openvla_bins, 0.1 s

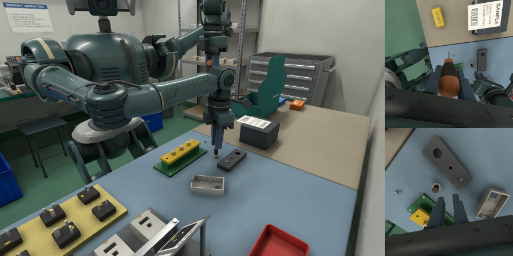R 78 49 670, -1 90 43, 34 41 -85, 17. L 70 -201 753, 1 90 43, 49 37 -79, 29. Base. Camera 413, -1 -90 -43

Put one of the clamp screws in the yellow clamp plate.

134 135 125 128 128 128 39 128 128 128 128 128 128 0 128 128 128
